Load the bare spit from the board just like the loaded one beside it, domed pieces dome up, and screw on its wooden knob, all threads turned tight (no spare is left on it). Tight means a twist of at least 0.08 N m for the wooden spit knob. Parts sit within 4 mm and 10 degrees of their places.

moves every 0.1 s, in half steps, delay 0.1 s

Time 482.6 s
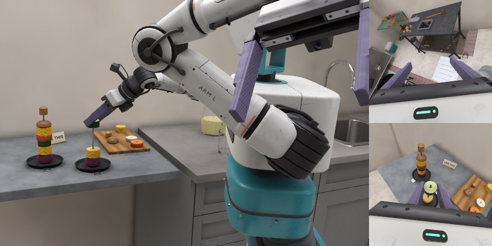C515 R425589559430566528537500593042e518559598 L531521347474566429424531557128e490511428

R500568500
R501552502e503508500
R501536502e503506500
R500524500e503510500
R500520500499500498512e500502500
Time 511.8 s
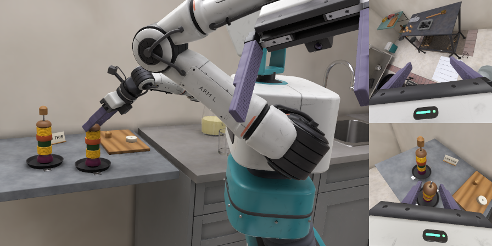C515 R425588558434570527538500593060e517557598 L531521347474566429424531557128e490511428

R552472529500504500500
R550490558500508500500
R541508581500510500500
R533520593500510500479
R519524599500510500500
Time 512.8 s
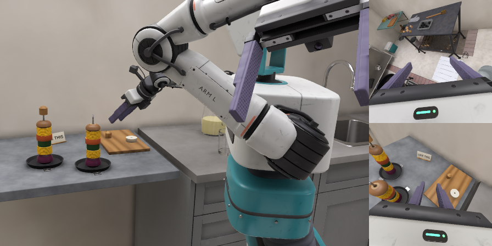C515 R438592600438569538552500585039e547553608 L531521347474566429424531557128e490511428

R473524597501512502500
R470528594501514502500
R469532590501512502500
R471536583501508502500
R476534561
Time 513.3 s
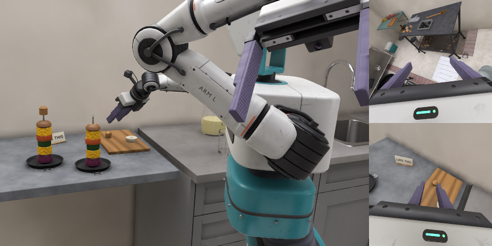C515 R430600627442568545561500579039e543556607 L531521347474566429424531557128e490511428

R482530534e486502499
R491518511
R497502503
hold
R500500500
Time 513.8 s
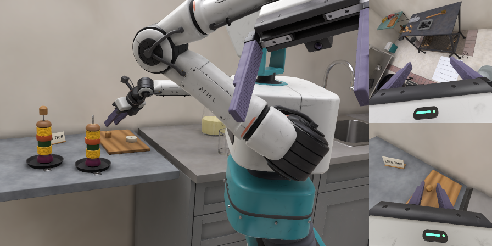C515 R427605633442568546562500578039e541556607 L531521347474566429424531557128e490511428

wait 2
R494522505
R486544512
R484550512
R485544510
R489534509
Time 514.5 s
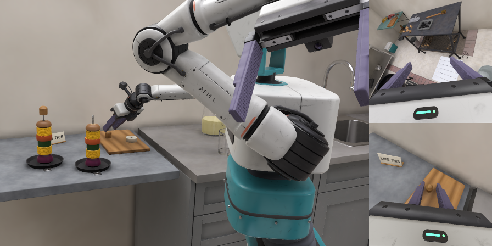C515 R425614636443568546562500578039e537559606 L531521348474566429424531557128e490511428

R494526505
R497512503
R498504501
hold
hold
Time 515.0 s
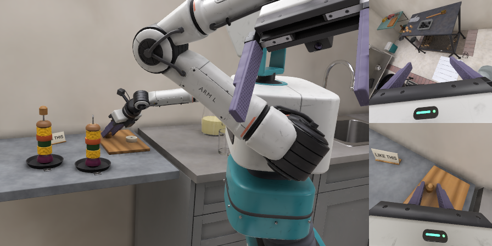C515 R423618637443568546562500578039e536560605 L531521347474566429424531557128e490511428

R500500500500500500482
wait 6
R500500500500500500490
hold
hold
R500468487
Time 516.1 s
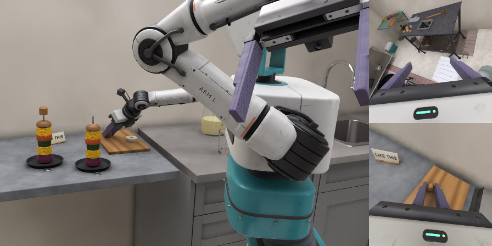C515 R423618637443568546562500578026e536560605 L531521347474566429424531557128e490511428

R501436470
R503426448500496500500
R501434428500490500500
R499442413499488498500
R500448408499490498500
